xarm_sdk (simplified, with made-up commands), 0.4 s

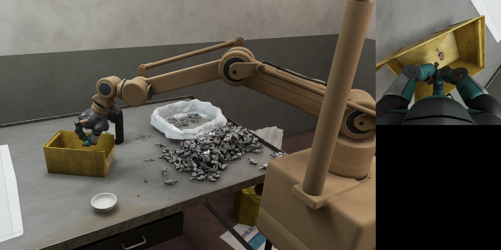R 603 631 120, 17 39 -90, 98 6 21, 8, tips 0 -18 118, 5 3 110, -17 10 119. Camera -459 860 680, 77 -47 -42, -50 -86 5
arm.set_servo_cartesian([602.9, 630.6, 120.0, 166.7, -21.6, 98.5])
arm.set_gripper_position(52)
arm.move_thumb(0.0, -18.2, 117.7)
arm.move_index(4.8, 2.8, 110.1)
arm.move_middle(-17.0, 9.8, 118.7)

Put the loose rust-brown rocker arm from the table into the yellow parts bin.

arm.set_servo_cartesian([602.8, 630.7, 56.8, 166.8, -21.6, 98.5])
arm.set_gripper_position(0)
arm.move_thumb(-1.0, -9.6, 111.7)
arm.move_index(5.7, 3.5, 111.1)
arm.move_middle(-4.5, 4.8, 110.2)
